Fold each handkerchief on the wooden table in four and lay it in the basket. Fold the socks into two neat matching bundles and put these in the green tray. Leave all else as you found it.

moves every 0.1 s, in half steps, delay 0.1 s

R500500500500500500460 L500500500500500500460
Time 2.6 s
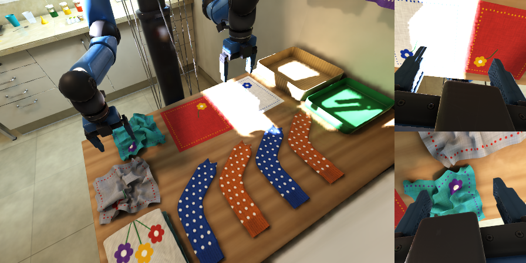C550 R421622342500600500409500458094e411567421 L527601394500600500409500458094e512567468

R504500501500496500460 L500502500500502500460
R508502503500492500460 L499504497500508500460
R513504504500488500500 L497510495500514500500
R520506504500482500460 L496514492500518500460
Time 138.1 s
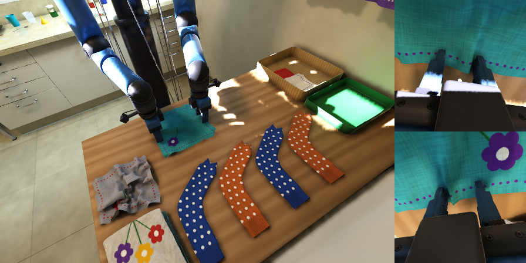C550 R446650368500600500544500410044e394581428 L492650391500600500456500590044e481581469

R500502500500500500495 L500502500500500500495
hold
R500502500500500500495 L500502500500500500495
hold
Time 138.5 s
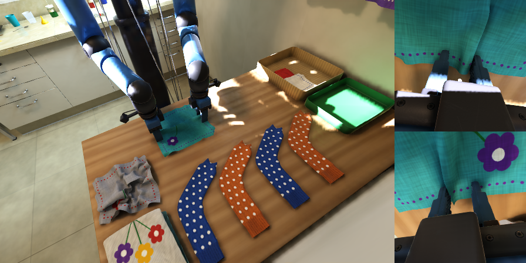C550 R446650368500600500544500410034e394581428 L492650391500600500456500590034e481581469

R498502499500500500494 L500502500500500500494
hold
R500502500
hold
R500502500500500500496 L500502500500500500495
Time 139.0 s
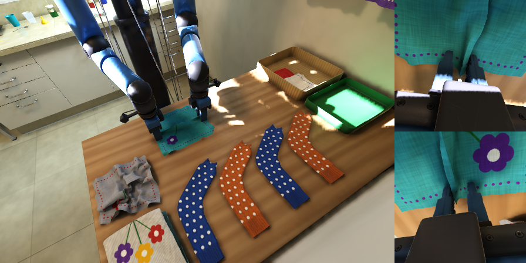C550 R446650368500600500544500410023e394581428 L492650391500600500456500590023e481581469

hold
R500502500500500500496 L502502501500500500497
hold
L500502500
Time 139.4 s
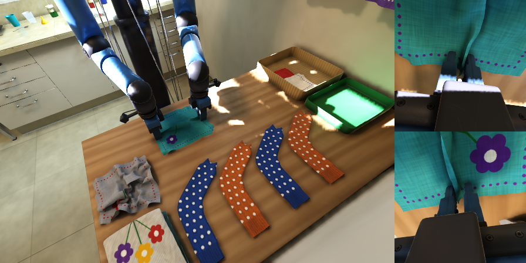C550 R445650368500600500544500410015e394581428 L492650391500600500456500590015e481581469

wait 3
R500500500 L500500500
R500498500500500500492 L500496500500500500492
R500496500500500500493 L500496500500500500492
R500496500500500500493 L500498500500500500492
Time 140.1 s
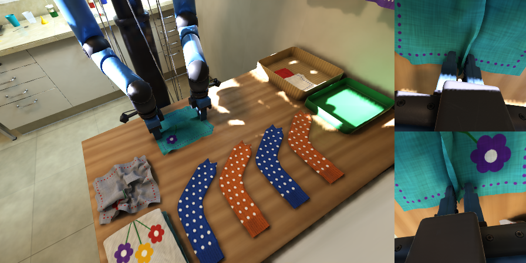C550 R445650368500600500544500410013e394581428 L492650391500600500456500590015e481581470

R500498500500500500495
L500498500500502500492
hold
L500500500500500500500
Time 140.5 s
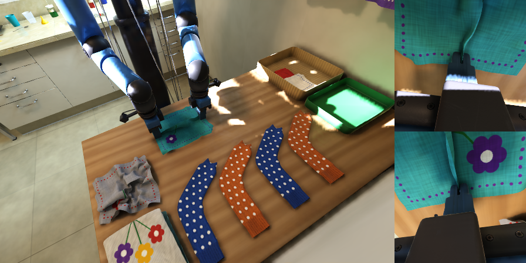C550 R445650368500600500544500410002e394581428 L492650391500600500456500590002e481581470

hold
R500500500 L500500500
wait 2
R500490500 L502488501
R498476499 L502476501
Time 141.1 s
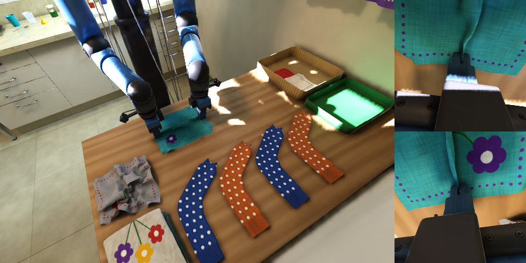C550 R445650368500600500544500410002e394581428 L492650391500600500456500590002e481581469

R497464501 L502466501
R497456501500502500500 L502456501500502500500
R497450501500504500500 L503448499500504500500
R495446503502506501500 L504446495500504500500
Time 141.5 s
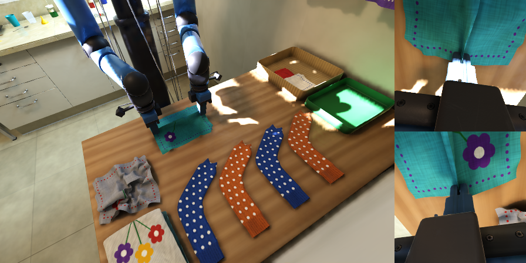C550 R445641368500600500543499410002e393581429 L493641391500600499457500590002e481581470

R493450502502508501500 L504450489500508500500
R490456499500510500500 L501456484500510500500
R481460494498514499500 L494458468500514500500
R473460491497520501500 L487460456500520500500
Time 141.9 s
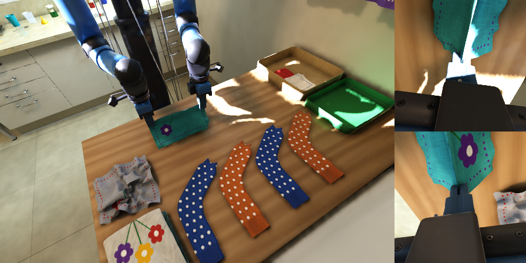C550 R443630368501600500537499407002e392581429 L493630388500600499463501593002e482581468

R468464489497526501500 L483464444498526499500
R465468486498528499500 L481468437496528499500
R467472487496528499500 L478472434494530498500
R470478488496530501500 L478476434494530498500
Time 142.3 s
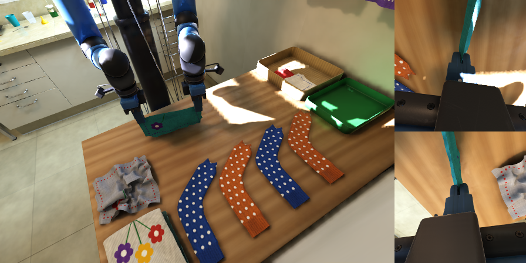C550 R436622365501600498518497402002e390582430 L490623375500600498482502598002e482577456

R475488492496530501500 L481486439496528501500
R480494496496528501500 L485492444496528501500
R487498500496526501500 L486496447494528500500
R491500501496526501500 L487500449494526500500
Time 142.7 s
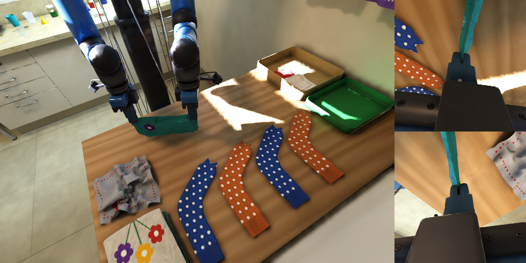C550 R431620364500600494496494400002e389582431 L486620361500600494504506600002e481572445

R493502502493528502500 L487502451493526502500
R497502503493528502500 L488500454491526501500
R499502504493524502500 L491500459491524501500
R499502502495520503500 L490502467493520502500
